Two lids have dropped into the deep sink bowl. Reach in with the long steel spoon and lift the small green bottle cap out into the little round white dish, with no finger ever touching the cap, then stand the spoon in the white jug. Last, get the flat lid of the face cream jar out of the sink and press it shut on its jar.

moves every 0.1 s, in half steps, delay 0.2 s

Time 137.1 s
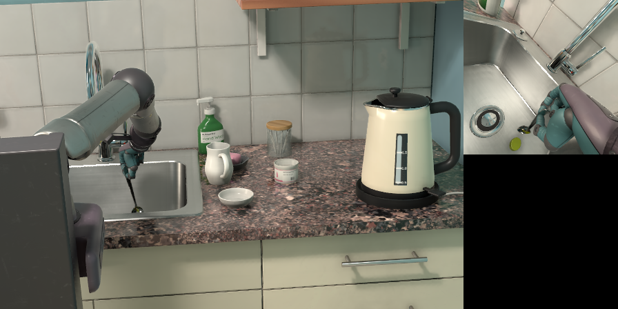C519 R420690754491599508457489590000t517538606i519551608m507545562r490543556l478542550e443600649

R506504502498500506500
R514510506496502512500
R522516508494502516500
R524520508492502518500
R524520510492502518500
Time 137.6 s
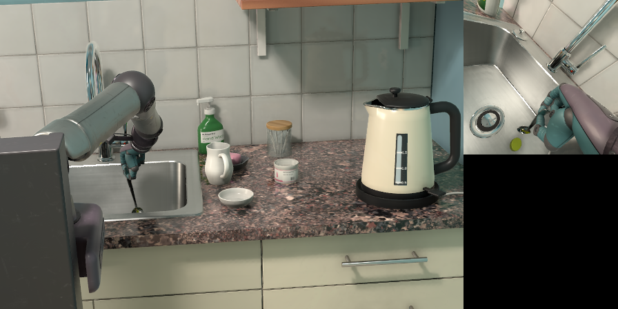C519 R421691755487599506458489590000t517538606i519551608m507545562r490543556l478542550e443605649

R524520508492502516500
R522516500494502514500
R518512492496502510500
R516504484
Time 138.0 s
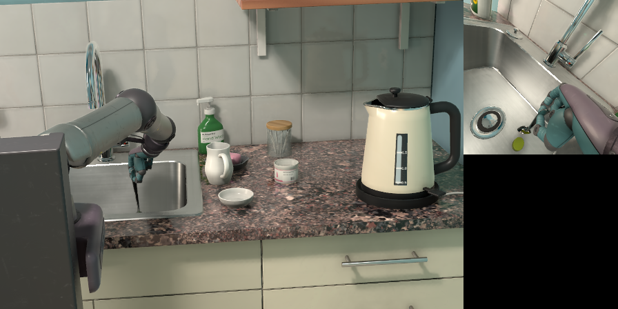C519 R425695757478597501460490591000t517538606i519551608m507545562r490543556l478542550e442616651

R516500478
R519498468500502500500
R523498462
R525498457500502500500
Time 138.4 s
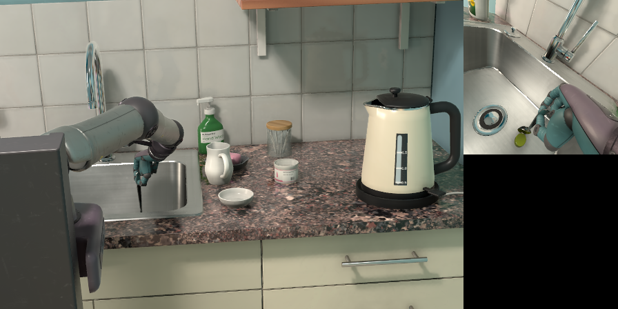C519 R428696755474597500461489591000t517538606i519551608m507545562r490543556l478542550e446615649

R527496457500502500500
R527498455500502500500
R527498457500502500500
R525498455500502500500
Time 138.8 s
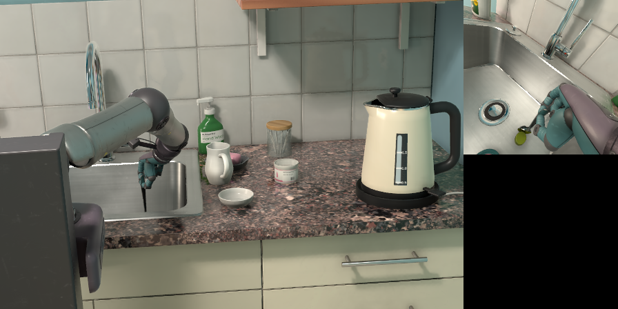C519 R432696748475597501462489592000t517538606i519551608m507545562r490543556l478542550e454609644

R525498457500502500500
R525498455500502500500
R527498457500504500500
R525498455
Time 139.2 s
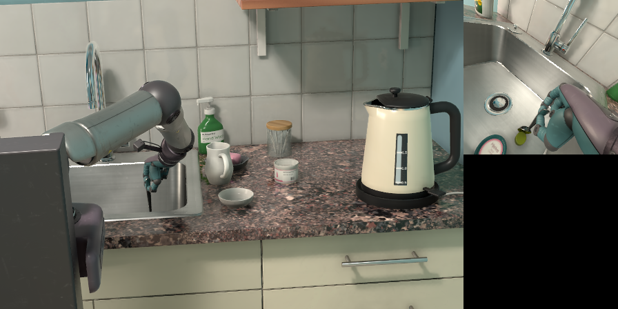C519 R437696741474597501463489592000t517538606i519551608m507545562r490543556l478542550e460604639

R525498455500504500500
R523496454
R523498454500504500500
R521498454498504500500
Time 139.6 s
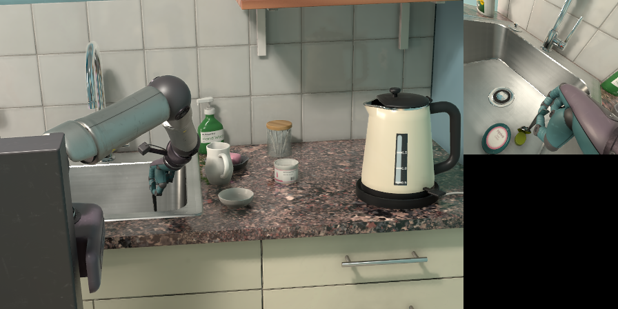C519 R441696734475597502465489593000t517538606i519551608m507545562r490543556l478542550e466601634

R521498452498506500500
R519498452500506500500
R517498450500508500500
R517496450500508500500
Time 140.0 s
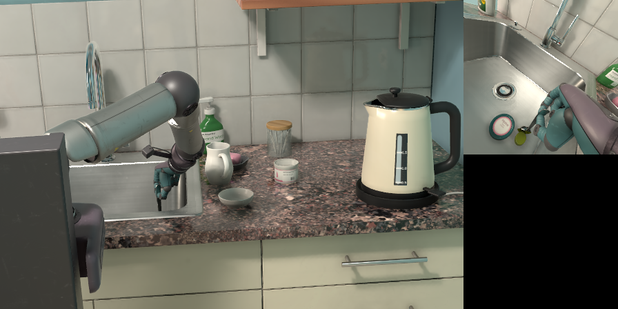C519 R445696726475597502468490594000t517538606i519551608m507545562r490543556l478542550e470597628

R517498450500508500500
R515498454500506500500
R513498458500506500500
R509498470
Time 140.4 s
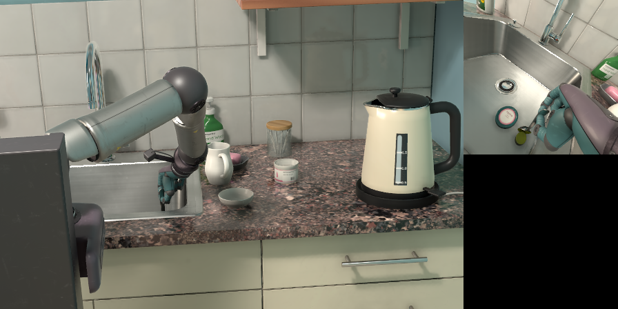C519 R448696718475597503472490596000t517538606i519551608m507545562r490543556l478542550e475594621

hold
hold
hold
hold
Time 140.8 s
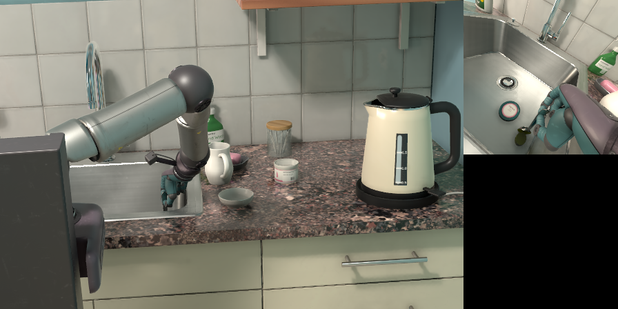C519 R450696714475597504474490596000t517538606i519551608m507545562r490543556l478542550e476593619

R494498498500492498500
R488496500500484494500
R482496500498472490500
R478496502498466488500
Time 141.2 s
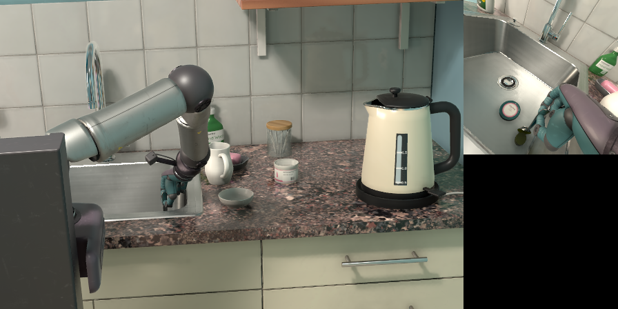C519 R449696714476597503471490595000t517538606i519551608m507545562r490543556l478542550e476593619

R476496500498462488500t502510494i502489492
R476496500498462488500
R474496497498460488500
R474496497498460488500
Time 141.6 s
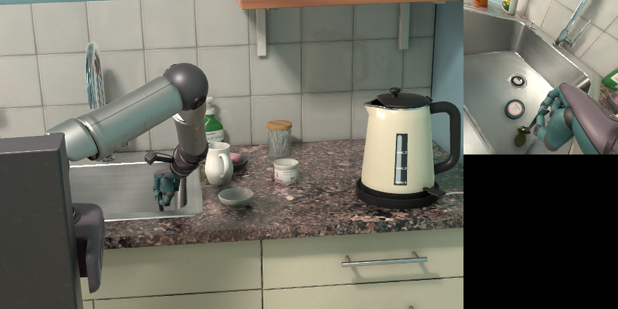C519 R446696714482598497451494587000t518537606i520551608m507545562r490543556l478542550e473593623

R472496495498460486500
R474496495498460486500
R474496493498460486500
R476498492496460488500
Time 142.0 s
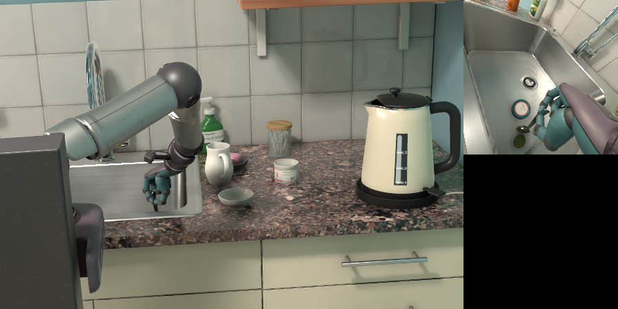C519 R442696714491599493432499573000t518537606i520551608m507545562r490543556l478542550e469593628

R478500490496458488500
R480500486496458488500
R482500484498460486500
R482500484498460486500
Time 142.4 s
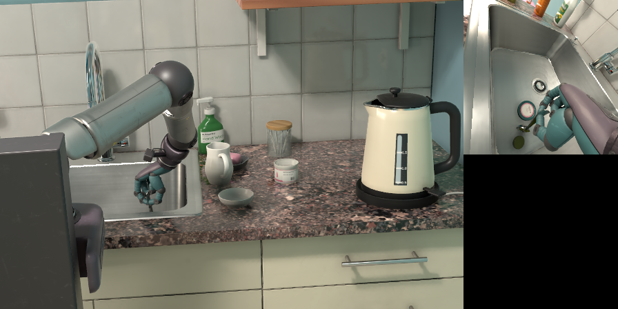C519 R439696712500600490416506555000t518537606i520551608m507545562r490543556l478542550e465593632

R484500484498460486500
R484500484498460488500
R486502482498460488500
R484502480498460488500
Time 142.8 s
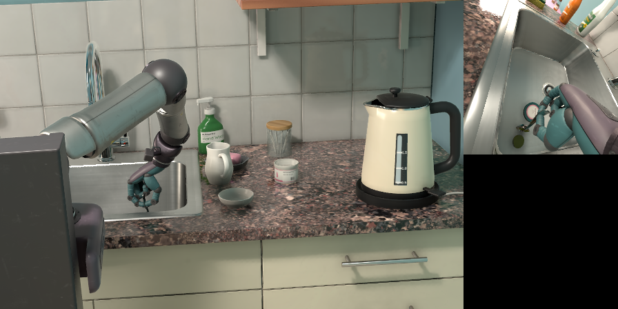C519 R437696710511599491407513533000t518537606i520551608m507545562r490543556l478542550e461593635

R486502482498464488500
R490500484498470488500
R500500488498478492500
R512498492
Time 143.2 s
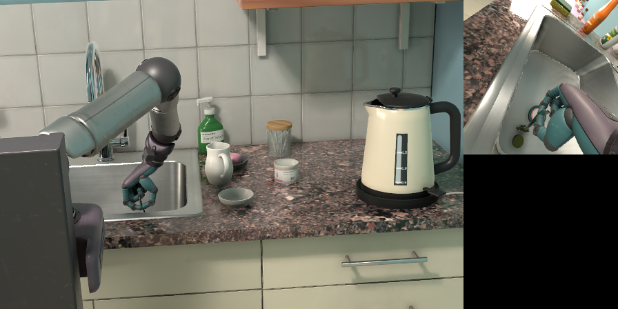C519 R435697707519598493403520513000t518537606i520551608m507545562r490543556l478542550e458592638

R520498496
R526498499
R528498499
R530498501
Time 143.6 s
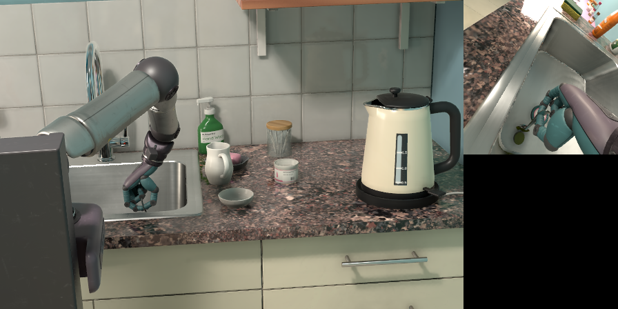C519 R438697707521597493403522507000t518537606i520551608m507545562r490543556l478542550e458592638

R528500501
R526500501
R518500498
hold
